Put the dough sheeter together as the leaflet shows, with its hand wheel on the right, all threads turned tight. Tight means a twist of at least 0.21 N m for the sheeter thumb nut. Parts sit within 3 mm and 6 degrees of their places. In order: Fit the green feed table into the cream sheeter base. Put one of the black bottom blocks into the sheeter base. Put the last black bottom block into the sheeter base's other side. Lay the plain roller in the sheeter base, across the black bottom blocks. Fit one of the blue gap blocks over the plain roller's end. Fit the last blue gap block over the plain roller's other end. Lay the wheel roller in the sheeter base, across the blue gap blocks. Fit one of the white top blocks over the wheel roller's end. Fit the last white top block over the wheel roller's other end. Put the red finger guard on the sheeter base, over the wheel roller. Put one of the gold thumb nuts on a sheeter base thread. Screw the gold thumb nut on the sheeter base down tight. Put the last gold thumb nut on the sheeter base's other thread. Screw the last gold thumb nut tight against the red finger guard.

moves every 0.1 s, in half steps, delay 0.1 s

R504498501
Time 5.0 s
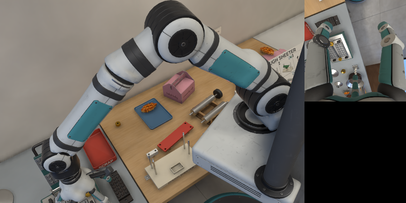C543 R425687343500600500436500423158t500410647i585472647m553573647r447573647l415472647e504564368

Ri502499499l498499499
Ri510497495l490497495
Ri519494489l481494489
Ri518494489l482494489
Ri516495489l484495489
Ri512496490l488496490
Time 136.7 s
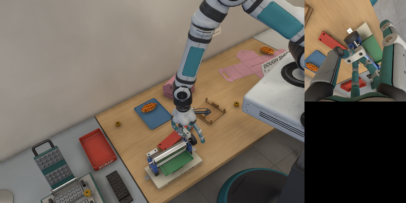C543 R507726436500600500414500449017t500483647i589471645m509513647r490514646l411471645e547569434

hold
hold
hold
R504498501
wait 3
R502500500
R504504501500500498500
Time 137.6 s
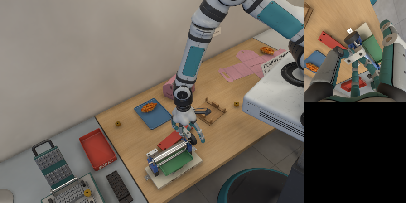C543 R508726437500600500414500449017t500483647i589471645m510513647r490513646l411471645e547569434

R504506501
R502506500502500498500
R502506500
R504508501m498485492
R504508501
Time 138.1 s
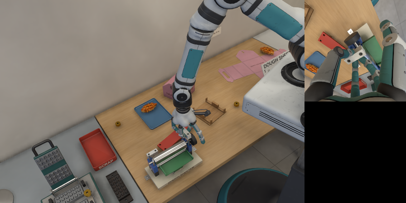C543 R508728437501600501414502449017t500483647i589471645m510513647r490513646l411471645e546571434

R502508500
R502508500
R502508500m498487493r502487493
R502504500
hold
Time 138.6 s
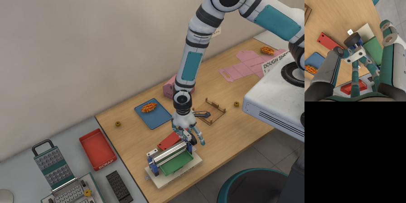C543 R508731437501600501414501449017t500483647i589471645m510513646r490513646l411471645e544573434

hold
R504512499
R506526499
R504528499
R504522501
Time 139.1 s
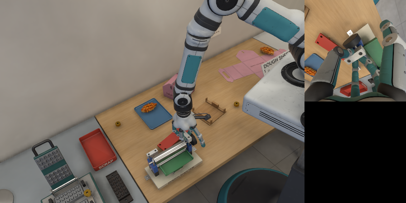C543 R508735437501600501414502449017t500483647i589471645m510513646r490513646l411471645e542576434

R504512501
hold
hold
hold
R502498500
Rt500517490m498486494r501487494
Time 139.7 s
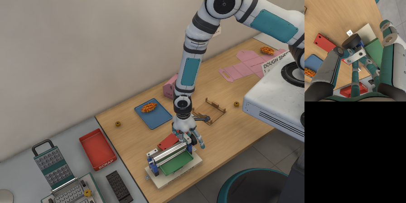C543 R507736437501600501414502449017t500483647i589471645m510513646r490513646l411471645e541577434

hold
hold
R502498500
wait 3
Rt500513493m497491495r502492496
Rt500504498m500497499r500497499
Rt500499500m501500500r499500500
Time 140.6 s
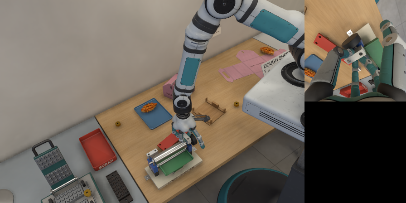C543 R507736437501600501414502449018t500483647i589471645m510513647r490514646l411471645e541577434

Rm501500500r499500500
Rt500499500m501500500r499500500
Rt500499500m501500500r499501500
Rt500496500m503502500r498503500
Rt500494499i509497495m504504499r496504499l491497495
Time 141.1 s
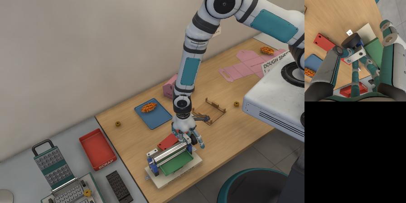C543 R507736437501600501414501449022t500481647i589471645m511515647r489516647l411471645e541577434

Rt500494500i516495491m504505499r497503500l487496492
Rt500494500i516495491m501503499l487496492
Rt500495501i512496491m500501500l488496492
Rt500495502i509497492l491497494
Ri504498496l493498495
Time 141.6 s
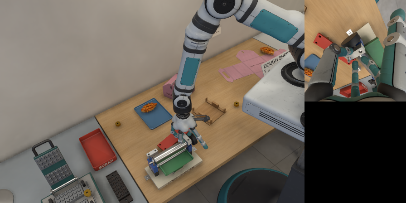C543 R507736437501600501414501449030t500478645i606466635m514519646r486519646l394465635e541577434

Rt500495503i508497493l493498495
hold
R507498497t500495503
R511496486t500494503i503499497
R518492473l499500499
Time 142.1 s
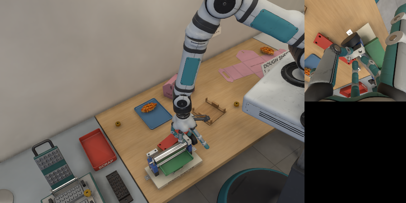C543 R508736436501600501414501449030t500477646i612464630m514519646r486519646l388464630e541577433

R526494463
R529500459
R527508461t500498501
R521516468t500503499
R512524482t500504498
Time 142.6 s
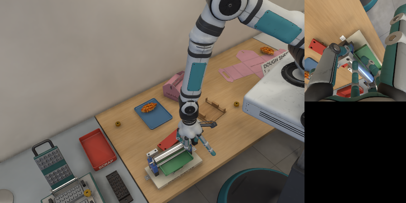C543 R514737426501600501414502449033t500473648i611464631m514519646r486519646l387464629e541577426

R502526498t500504498
R499516504
Rt500501500
R502498500
hold
hold
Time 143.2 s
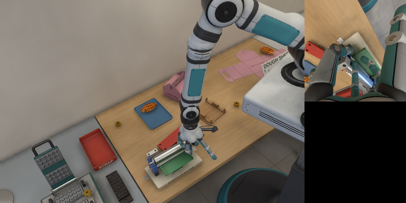C543 R514741426501600501414501449030t500477647i611464631m514519646r486519646l387464629e539580426

R499498504
R499498506
R498498508
R496498507
R497498505
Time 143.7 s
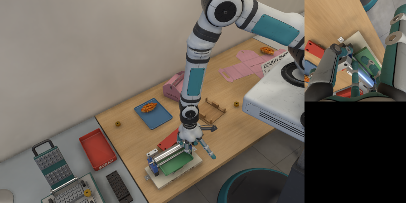C543 R512741427501600501414501449030t500477647i611464631m514519646r487518646l387464629e539580427

R499498506
R498498508
R496498507
hold
hold
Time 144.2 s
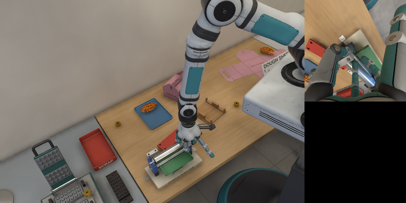C543 R511741429501600501414501449030t500477647i611464631m514519646r486518646l387464629e539580429

hold
R505490497
R505478495
R505460497
R500446502500498500500
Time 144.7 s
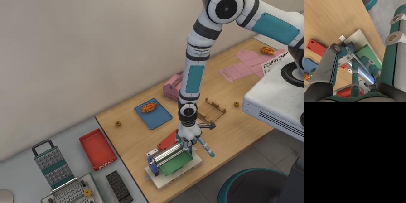C543 R512737428501600501414501449030t500477647i611464631m514519646r486519646l387464629e541576428

R477442512500486500500
R455452521500470500500
R441478526498454500500
R439502528498444500500
R441514526500438500500
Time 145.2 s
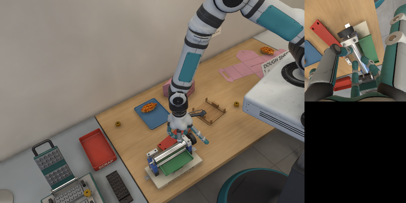C543 R500728433501600500434501425030t500477647i611464631m514519646r486519646l387464629e544574432

R441518526500438502500
R441520526500438502500
R441522526500438502500
R444526523500438502500
R445532517500438502500
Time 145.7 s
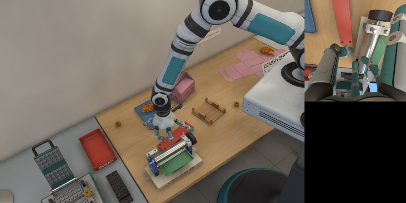C543 R483735440501600500486500401030t500477647i611464631m514519646r486519646l387464629e536585436

R447538507500438502500
R451544500500438500500
R453548492500440500500
R456548487500444502500
R462544486500460502500
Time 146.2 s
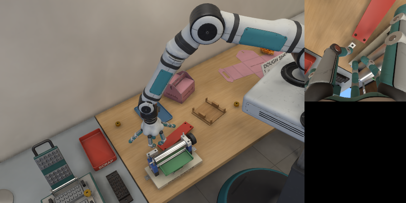C543 R469747440501600500542499409030t500477647i611464631m514519646r486519646l387464629e529602435

R472534488500478502500
R485518493
hold
R502498500
hold
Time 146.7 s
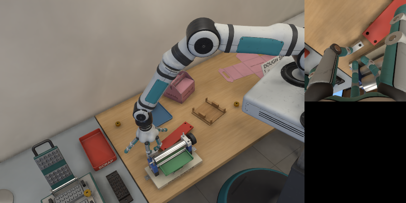C543 R465752438501600500550499414030t500477647i611464631m514519646r486519646l387464629e527609434

hold
R504502499
R506506499
R506508499500498502500
R504508499
R504508501
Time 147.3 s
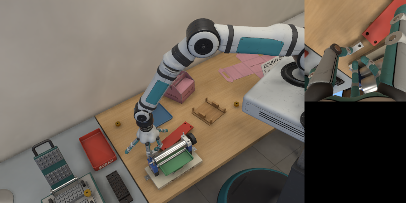C543 R465754438500600499551500414030t500477647i611464631m514519646r486519646l387464629e527610434

R502510500
R502510500
R502510498
R502508500
R502508500
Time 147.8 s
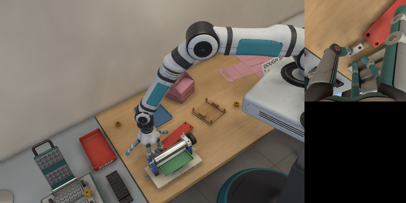C543 R465757438500600499551500414030t500477647i611464631m514519646r486519646l387464629e527613435

R502508500
R504510499
R504510501
R502508500
R502508500
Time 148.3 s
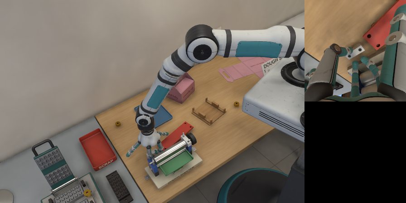C543 R465760438500600499551500414030t500477647i611464631m514519646r486519646l387464629e526615435

R502508498
R502510500
R502510500
R504510501
R502506500
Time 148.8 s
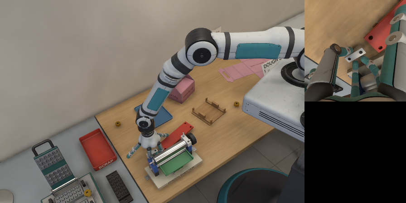C543 R465764438500600499551500414030t500477647i611464631m514519646r486519646l387464629e526618435

R502502500
hold
hold
Rt500504500m498498500r502498500
Rt500507500m496495500r504495500
Rt500505500m494492500r506492500
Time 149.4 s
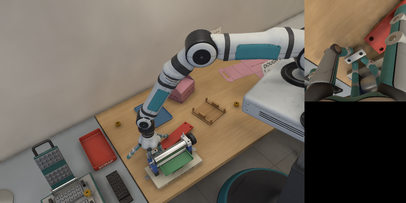C543 R465764438500600499551500414026t500480647i611464631m513517646r487517647l387464629e526619435

Rt500505500m497496500r503496500
Rt500502499m500500499r501499499
Rt500508496i500500499m498497497r502496497l502500502
Rt500513492i497501502m495492494r505492494l506502505
Rt500516491i494502505m493489493r507488492
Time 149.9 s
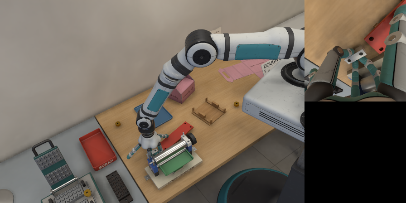C543 R465764438500600499551500414019t500483646i609465633m510515646r490515647l389464631e526619435

R502498498t500514492i494502505l506502505
Rt500514492i496501503m494489494l506502505
Ri497501502r506489494l506502505
Rm495490494r505489494l506502504
Rl506502504
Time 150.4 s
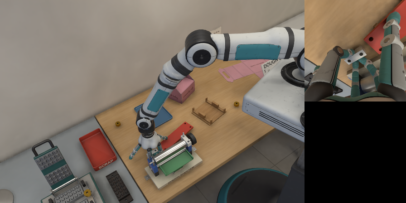C543 R465764438500600500551500414017t500483646i601467639m509514646r491514646l398467638e526619434

Ri499500501m495489494l507502504
R502500500500500502500l507502504
Rl507502504
R502484498500504502500
R502458498500510502500m496489495l505501502
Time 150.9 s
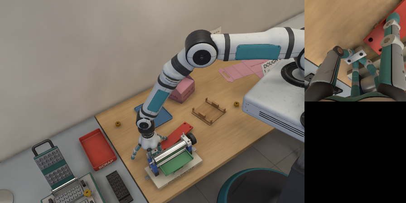C543 R465763438500600500550500413017t500483646i600467640m509514645r491514646l407470644e526618434

R500438498500524500500
R501432494498546500500
R500434490498560500500
R497436485500564500500
R498440481500562498500
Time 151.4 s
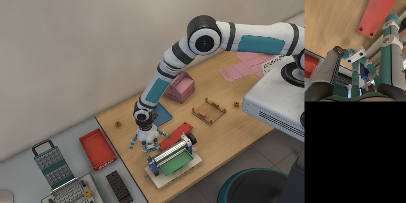C543 R465747436500600500510500400018t500483646i600467640m510514646r491514646l411471645e528604433

R499442477500562498500m496489494r504488494l500501500
R499444475500564500500
R500446471500564500500
R504450464500564500500
R504454460500564500500
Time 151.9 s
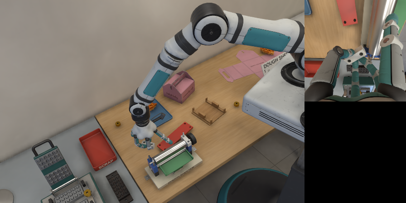C543 R464733428500600500453500412018t500483646i600467640m510514646r490514646l411471645e532593429

R508460455498564500500
R511466449498562500500
R513476448500552500500
R515488448500536500500
R511496459500520500500m497488494r503488494
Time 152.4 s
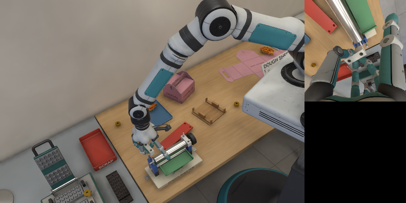C543 R466726415500600500416500445018t500483646i600467640m510514646r490514646l411471645e535587422

R508498481
R505498497498502500500
hold
hold
R502500500
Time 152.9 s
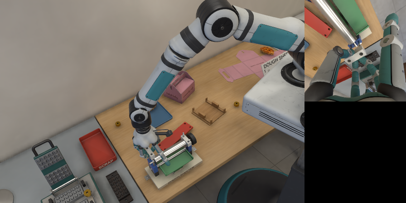C543 R467726412500600499414500449018t500483646i600467640m510514646r490514646l411471645e535587421

R502504500
R504508501500498500500
R504508501
R502506500
R502506500500500500500
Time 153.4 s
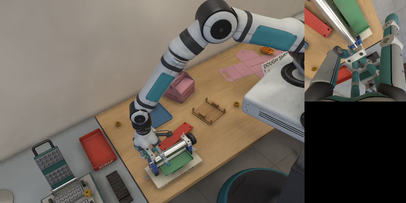C543 R467728413501600499415500448018t500483646i600467640m510514646r490514646l411471645e535589421

R502506500
R502506500
R504508501
R504508499
R504504499
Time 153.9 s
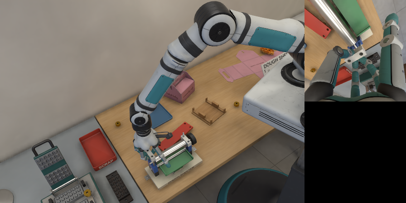C543 R467731413501600499415500448018t500483646i600467640m510514646r490514646l411471645e534591421

R502500498
hold
Rm498487493r503488494
hold
R504506501
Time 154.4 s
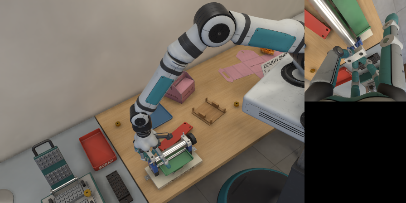C543 R467731412501600499415500448017t500483646i600467640m510513646r490514646l411471645e533591420

R502522500
R502532500
R502532500
R502522500502500500500
hold
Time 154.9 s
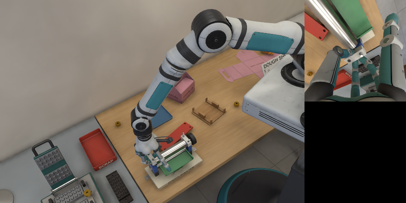C543 R467738413501600500415501448017t500483646i600467640m510513645r490513646l411471645e531597420

R504500499m497489494r501488494
hold
hold
R502498500t500508496m499494498r501494498
Rt500501500m501500500r501500500
